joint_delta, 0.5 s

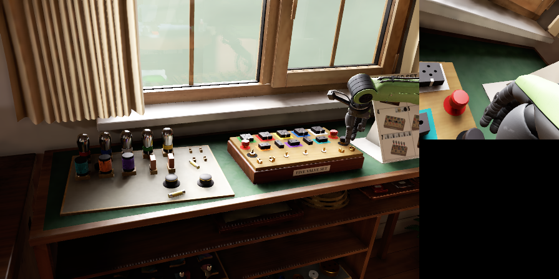R joints 24 32 65 -112 121, 423 -503 77, 3 2 -100, -77 -64 -4, 29, tips 15 24 125, 24 68 126, 7 68 126, -10 40 64. Torso joints 777. Base. Camera 1243 365 569, -31 -85 -43, -94 33 3

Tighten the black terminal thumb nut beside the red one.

R541497446524491498t500502499i500499500m500499500r500500501 B500500500
